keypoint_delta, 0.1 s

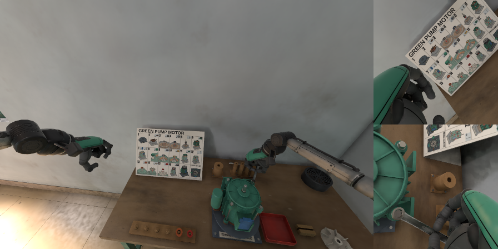R 323 536 412, 30 94 -13, -72 32 61, 0, tips 18 35 106, 19 54 107, 7 45 62, -11 35 94, -22 42 51. L -305 384 334, 0 100 0, -32 0 -95, 15, tips 17 -26 106, 18 -68 108, 6 -44 74, -10 -40 66, -21 -39 59. Base. Camera 755, 0 55 83, 100 0 0

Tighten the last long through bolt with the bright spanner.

R487497490525491519526492519t500505498i501497499m500500500r500500500l500500500 L500500499498500497501499505t500500501i500500500m500500500r500500500l500500500 B500500500
